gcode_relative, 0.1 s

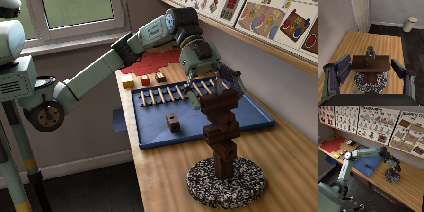R 674 -423 240, 6 -74 -67, -100 -8 0, 102. Base. Camera 384 -1121 564, 19 90 -39, 96 -26 -13

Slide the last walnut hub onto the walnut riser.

G91 G1 X-0.6 Y6.3 Z3.0
